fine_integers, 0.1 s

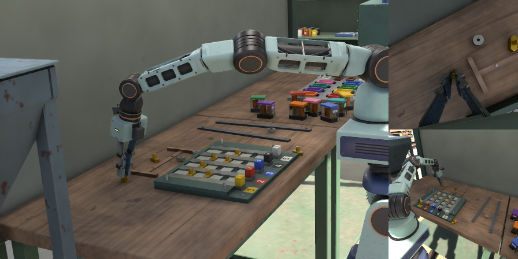R 729 273 918, 27 -5 -96, -19 -98 0, 12. Base. Camera -335 1634 1539, 49 -83 -28, -87 -49 -6
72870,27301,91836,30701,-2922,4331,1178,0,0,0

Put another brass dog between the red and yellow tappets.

72250,27161,94398,30692,-2985,4350,0,-3,-1,0
